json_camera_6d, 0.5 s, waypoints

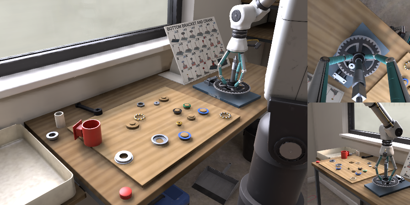R 353 -92 1195, 0 89 46, -62 36 -69, 45, tips 0 -29 199, 25 15 200, -25 15 200. Base. Camera 532, 0 -89 -46
{"arm": {"position": [0.353, -0.092, 1.195], "rotation": [0.781, 0.288, -0.555, -0.625, 0.356, -0.695], "gripper": 0.045, "thumb": [0.000, -0.029, 0.199], "index": [0.025, 0.015, 0.200], "middle": [-0.025, 0.015, 0.200]}, "base": [0.000, 0.000, 0.000]}

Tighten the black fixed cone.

{"arm": {"position": [0.353, -0.092, 1.195], "rotation": [0.856, -0.235, 0.460, 0.517, 0.400, -0.757], "gripper": 0.046, "thumb": [0.000, -0.029, 0.199], "index": [0.026, 0.015, 0.200], "middle": [-0.025, 0.015, 0.200]}, "base": [0.000, 0.000, 0.000]}
